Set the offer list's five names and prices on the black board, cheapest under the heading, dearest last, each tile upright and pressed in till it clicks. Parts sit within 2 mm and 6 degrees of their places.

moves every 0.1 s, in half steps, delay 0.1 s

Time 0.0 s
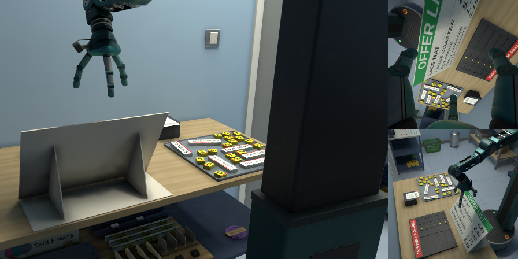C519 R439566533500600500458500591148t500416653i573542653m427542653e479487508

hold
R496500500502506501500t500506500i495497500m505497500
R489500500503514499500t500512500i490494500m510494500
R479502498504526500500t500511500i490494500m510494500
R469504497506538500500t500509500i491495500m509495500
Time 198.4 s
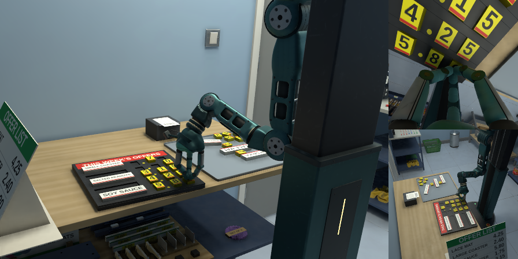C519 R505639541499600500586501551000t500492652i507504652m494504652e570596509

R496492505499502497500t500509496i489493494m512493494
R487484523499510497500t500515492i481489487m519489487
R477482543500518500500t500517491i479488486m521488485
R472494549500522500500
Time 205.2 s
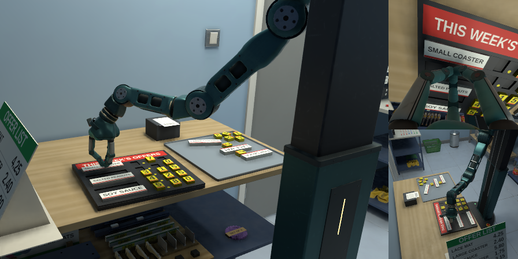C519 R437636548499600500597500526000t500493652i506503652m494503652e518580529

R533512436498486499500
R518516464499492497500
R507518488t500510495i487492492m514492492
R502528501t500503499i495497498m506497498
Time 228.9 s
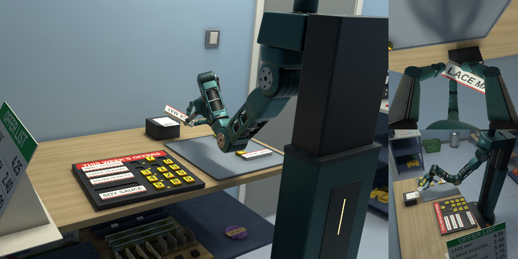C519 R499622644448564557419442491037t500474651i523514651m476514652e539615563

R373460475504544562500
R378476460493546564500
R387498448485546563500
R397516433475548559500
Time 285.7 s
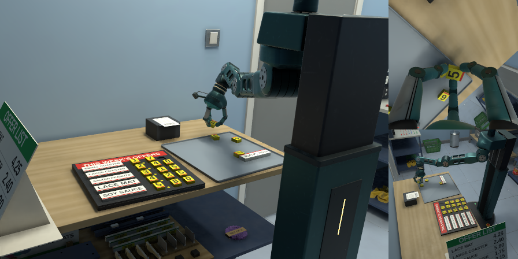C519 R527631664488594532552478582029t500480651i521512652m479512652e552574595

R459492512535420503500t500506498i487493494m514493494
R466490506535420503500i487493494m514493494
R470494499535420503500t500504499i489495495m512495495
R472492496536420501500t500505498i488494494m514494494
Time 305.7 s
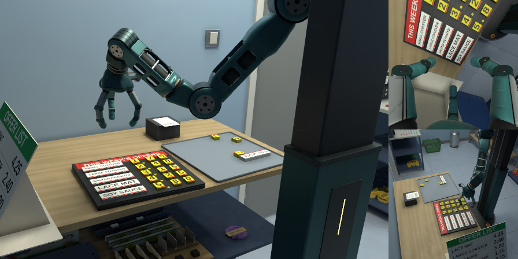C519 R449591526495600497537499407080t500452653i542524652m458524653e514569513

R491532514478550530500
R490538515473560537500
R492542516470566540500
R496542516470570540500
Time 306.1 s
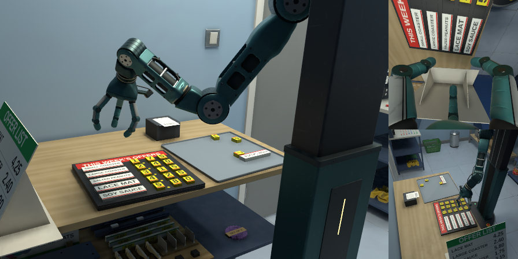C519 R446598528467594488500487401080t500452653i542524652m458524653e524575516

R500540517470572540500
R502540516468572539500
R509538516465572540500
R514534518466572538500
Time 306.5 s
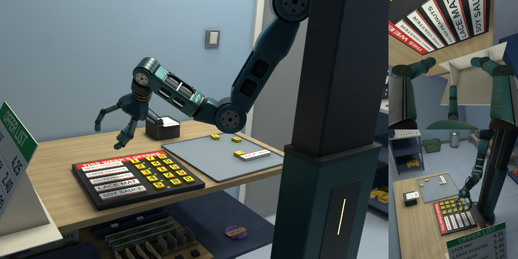C519 R445607532436576494459459419080t500452653i542524652m458524653e537581516

R521530519465572536500
R526526516463572535500
R532526517461572534500
R537524516460572532500
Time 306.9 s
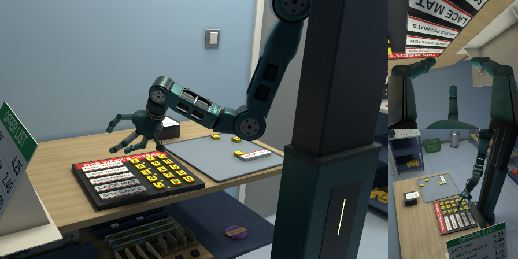C519 R450613536419557516442428463080t500452653i542524652m458524653e551585515

R541522516461572530500
R544520515459572529500
R545518511458572527500
R548518508456572526500
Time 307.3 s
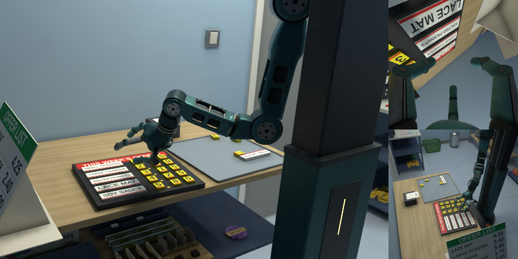C519 R459617540424548544455412517080t500452653i542524652m458524653e560586514

R549518506456572526500
R551518502455572523500
R552518498454570521500
R553516497452570520500
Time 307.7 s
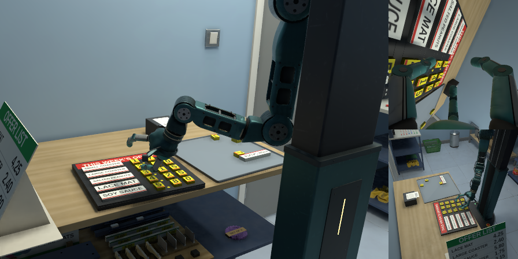C519 R470622541444553563492421560080t500452653i542524652m458524653e567586513

R552516492452572518500
R552516488452572518500
R551518483451572516500
R553516480450570513500
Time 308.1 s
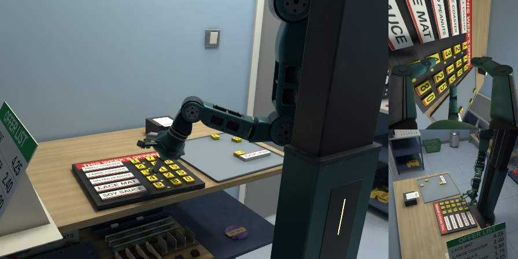C519 R482626539470571564540448576080t500452653i542524652m458524653e572586513

R552516475450570513500
R551516473450572513500
R550516470449572510500
R548516469450570509500
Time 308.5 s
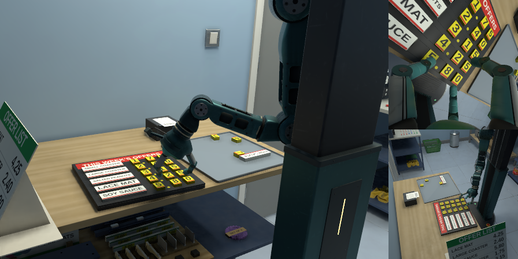C519 R494630532491590543581481556080t500452653i542524652m458524653e579585512

R544514470455566506500
R539512472460558504500
R532512478467548502500
R524510481473538503500
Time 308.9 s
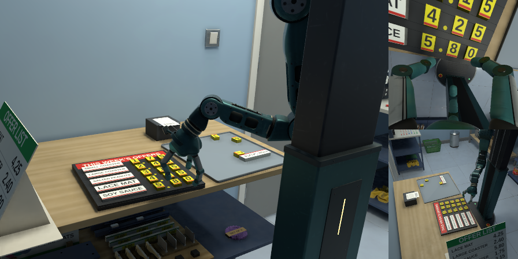C519 R503633525500599513599498517080t500452653i542524652m458524653e586583510

R516508487480528503500
R508510490487518501500
R504514495
R501516498
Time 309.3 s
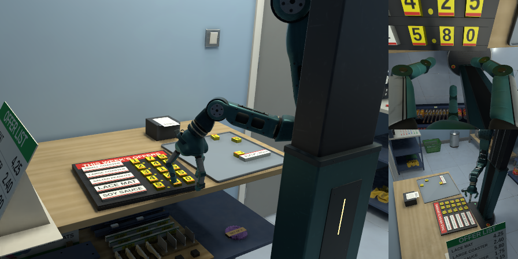C519 R506635522500600500600500498080t500452653i542524652m458524653e588583509

R500514500500500500500
hold
hold
hold
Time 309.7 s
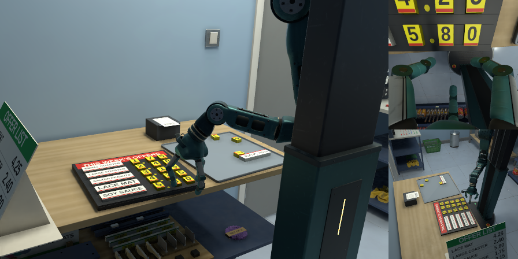C519 R506637522500600500600500498080t500452653i542524652m458524653e588583509

R498518499
R494536500
R494542500
R497538501500498500500
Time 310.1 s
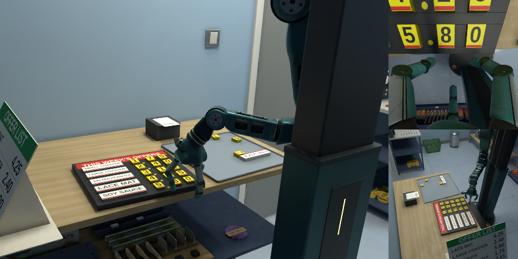C519 R505643522500600500600500498080t500452653i542524652m458524653e588583509

R499524504
R495510509
R491502514
R485500518
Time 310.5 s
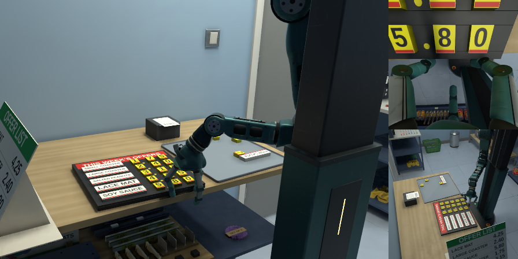C519 R505647523501600500600499498078t500452653i539522652m458524653e586583509

R478500519i504502501
R472502522
R467502524t500498500i505503501
R459502529i506504501
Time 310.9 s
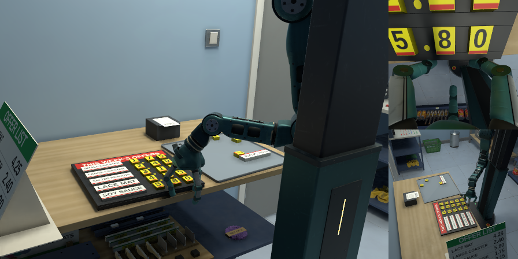C519 R504647524501600500600499497075t500456652i538522652m458524653e584584509

R450500535501496503500t500495500i507504501
R442500540t500492500i508505501
R439500541t500489501i508505501
R439500543t500486502i508505501
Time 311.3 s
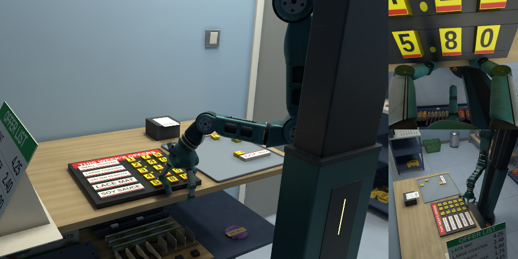C519 R498647527501600500600499497073t500461651i540523653m458524653e577585510

R441500542t500483502
R441500542t500481502i506504500
R439500543t500479501
R439500543t500477501
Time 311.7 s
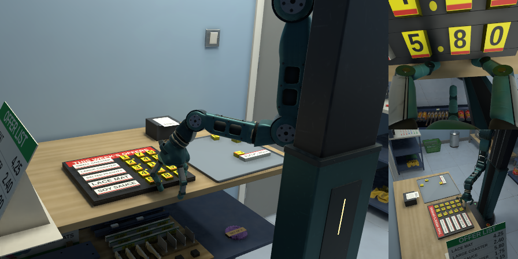C519 R491647532501600500600499498075t500461651i544525653m458524653e570586512

R438500545t500475501i503502500
R438500545t500474501i502501500
R440500544t500473500i501501500
R440500545t500471500i500500501
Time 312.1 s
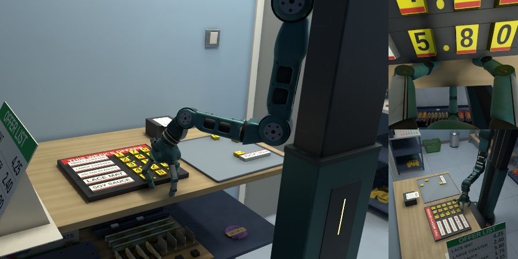C519 R484647536501600499600499500078t500459652i545526652m458524653e562586514

R438500545t500471500
R440500545t500471500i499499501
R440500545t500471499i499499500
R440500545t500472498i498499500
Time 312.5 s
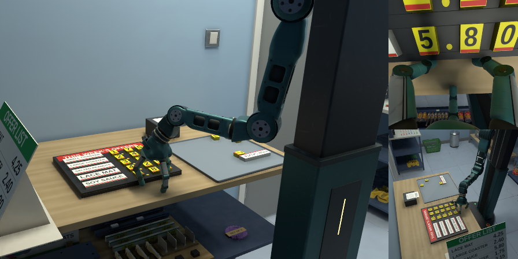C519 R477647541501600500600499501081t500452653i544525653m458524653e554585518

R440500544
R442500544t500487500i498499500m503499500
R445500543t500510499i487492498m514492497
R444498545t500525495i472484492m529483491
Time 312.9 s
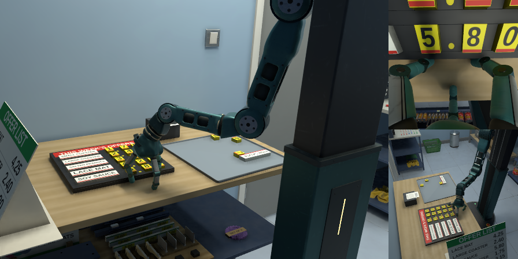C519 R469647545501600499600499501073t500454652i538522652m462522652e546583521

R443498547t500529492i467481487m533481486
R447500548t500511497i485491494m516491494
R454502547t500489504i507504504m494503503
R456502547t500475510i520511510m482510509
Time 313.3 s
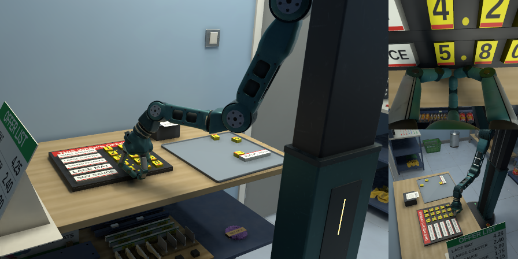C519 R461646551500600500600500500011t500486642i510506642m487508644e537581525

R456502537t500474509i521512509m482510507
R450504541t500472510i523513509m487508504
R447508544t500473510i522513508m491505502
R445510549t500484508i507504504m509495496
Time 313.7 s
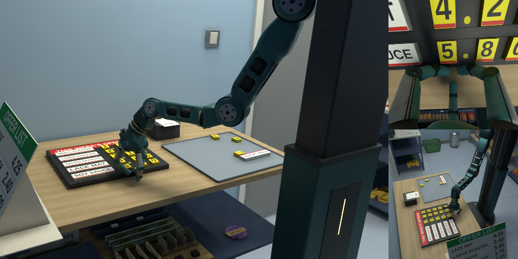C519 R457645553501600499600499498033t500482643i517510645m468519652e531577528

R447512550t500500502i486492494m532481483
R490512509498500499500t500515492i470483477m546473464
Ri473485479m534481473
Rt500507496i484491489m515491491
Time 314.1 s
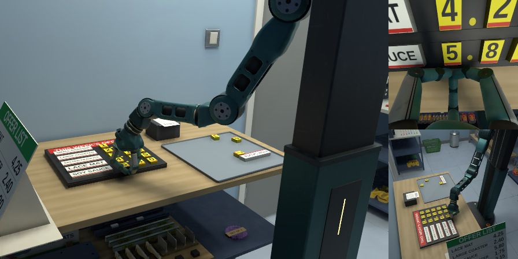C519 R454647554502600498600498498000t500492640i505503638m495503638e531577529

Rt500503499i486492491m514492492
hold
R499504502t500477512i520511513m480511513
Rt500470512i525514513m475514513
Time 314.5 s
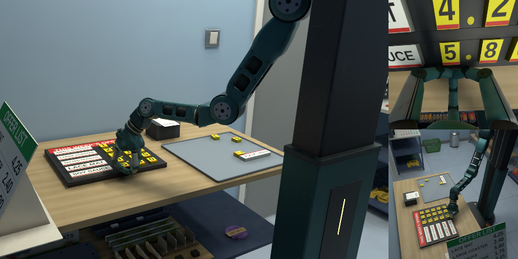C519 R455646555501600498600499498000t500491642i506503641m495503640e531577529

Rt500460511i528516510m471516511
R495510509t500454505i530518504m478513503
R485512522503500499500t500456501i529517501m485509501
R479512533504500500500t500462499i525514499m491505500
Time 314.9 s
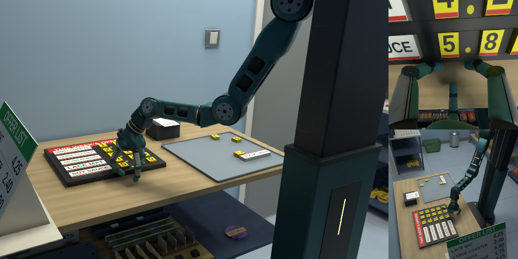C519 R456646552501600498600499499063t500464648i535520652m463522653e531578528

R473510537t500469500i521512499
R468508539504502501500t500474500i519511499
R465506540i517510499
R465504542t500479501
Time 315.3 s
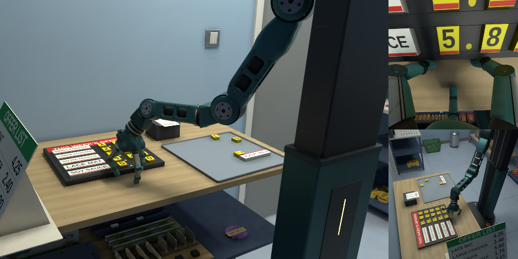C519 R455647554501600499600499500081t500453647i544525652m459524653e530577529

R465502540t500481502
R466500538t500481503
R467500535i509505500
R470502533t500483503i507504501
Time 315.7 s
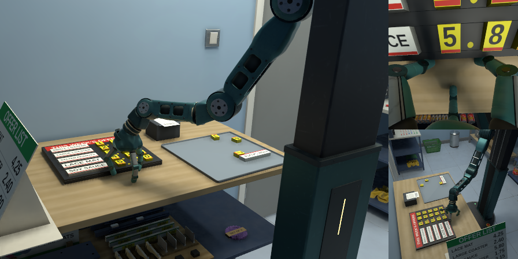C519 R452647556501600499600499499086t500451650i548528652m458524653e527575531

R473502532i505503501
R477500527t500484502i503502501
R482500519t500485502i502501501
R488494510t500486501i501500500
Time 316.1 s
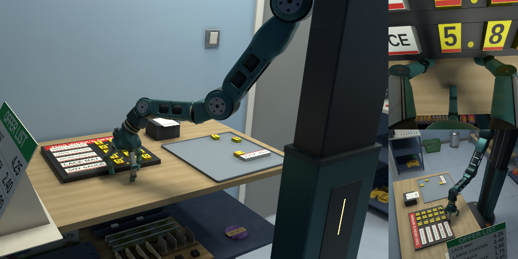C519 R451647557500600500600500500087t500449652i549528653m458524653e527575531

R492482505t500487501i499499500
R491466501t500490500i495497500
R493448502t500494500i493496500
R497448503t500497500
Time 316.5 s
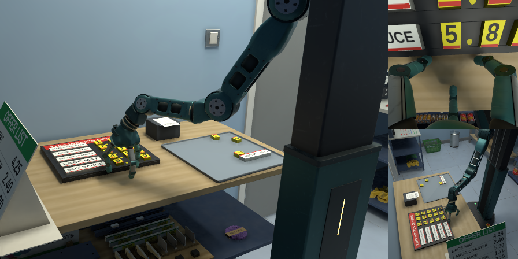C519 R450640557501600500600499500091t500440654i546526653m458524653e527575530

R499472502t500505500
R500492500t500511499i498499499
Rt500510499
hold
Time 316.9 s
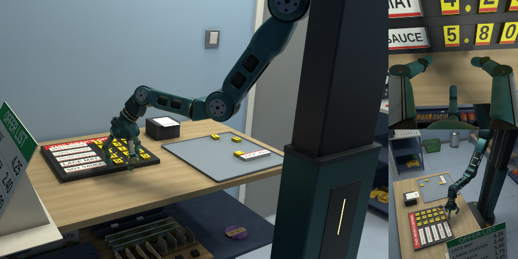C519 R450637557501600500600499499082t500449653i542524652m458524653e528575530

Rt500503500
R502500501
hold
R502502501
hold
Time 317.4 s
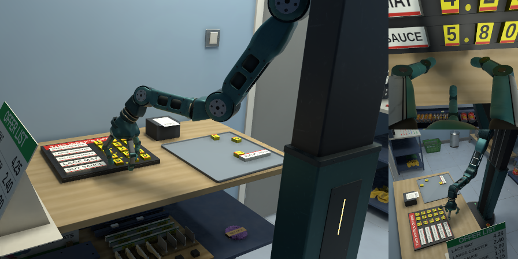C519 R450637557501600500600499499080t500452653i542524652m458524653e528576530

hold
hold
R502494511500502500500t500505500i496498501m504498500
R504488527500506500500t500510500i491495501m509495500
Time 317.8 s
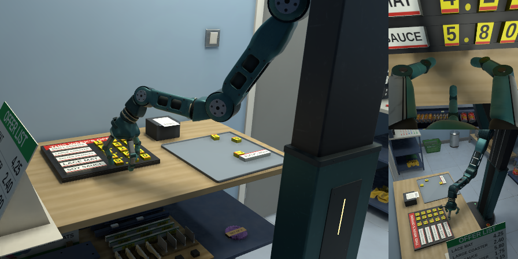C519 R451637558501600500600499498078t500453653i541524652m459524653e528576530

R506478547501510503500t500512500i490494500m511494500
R507472565501514503500t500506499i493496499m507496499
R513464584500516500500t500522492i473485489m527485489
R516458598499520497500t500503500i497498500m503498500
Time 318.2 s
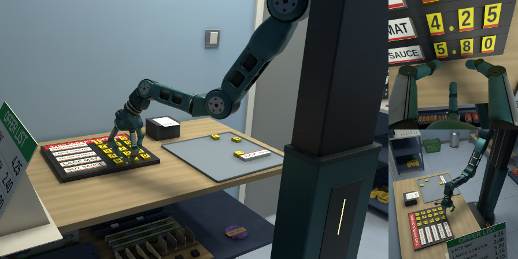C519 R453631572500600500599500489046t500468651i527515651m473515651e527574536

R518454610501522498500t500515495i483490493m518490493
R521452613500524500500t500491503i510506504m490506504
R523450614500524500500i509505503
R524448612501522498500
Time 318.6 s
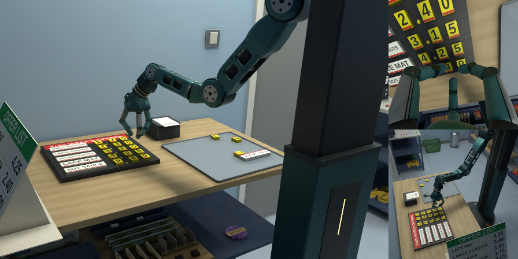C519 R457620596500600499596500471042t500469651i524514651m476514651e524567548

R525450604501522498500
R523456592502520501500
R518464576502516501500
R514470559502512501500
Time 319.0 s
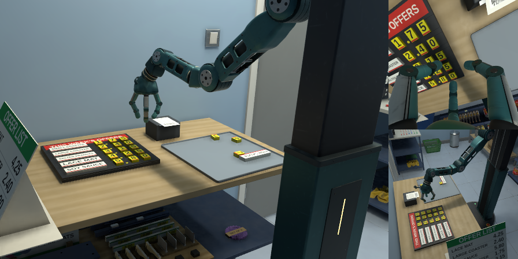C519 R463611616500600500590499457051t500465652i529517652m471517652e523558560

R510478540502508501500
R508486524502506501500
R504494512
hold
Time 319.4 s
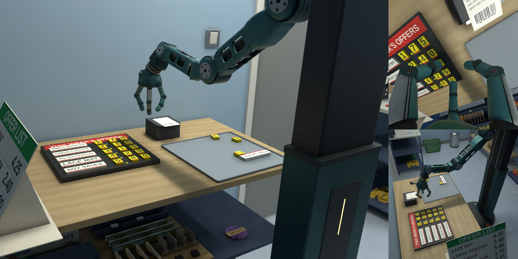C519 R465607622500600500588500453051t500465652i529517652m471517652e523555564

hold
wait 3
R498500499
hold
hold
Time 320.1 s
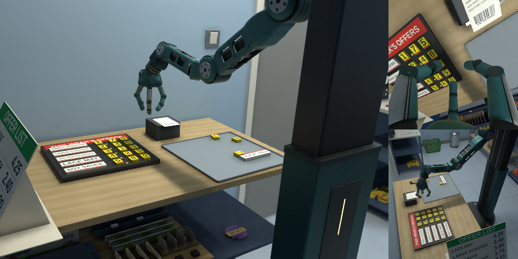C519 R464607622500600500588500453051t500465652i529517652m471517652e522555564

hold
R501504498
R501514498e500514500
R500528500e499528502
R500542500e499538502
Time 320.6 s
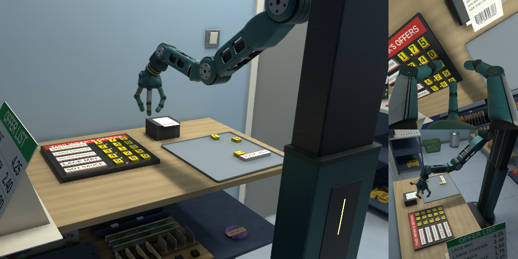C519 R464611622500600500588500453051t500465652i529517652m471517652e523558564

R499550502e500540500
R500548500e500540500
R500540500e500540500
R500536500e500540500
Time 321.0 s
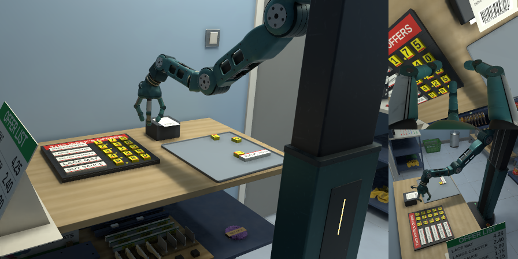C519 R464621622500600500588500453051t500465652i529517652m471517652e523567564

R500538500e500540500
R500538500e500540500
R500540500e500540500
R500538500e500538500
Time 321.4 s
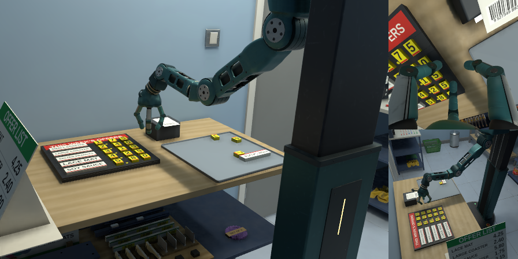C519 R464629622500600500588500453051t500465652i529517652m471517652e523575564

R500538500e500538500
R500536500e499538502
R500528500e499538502
R500514500e499526502
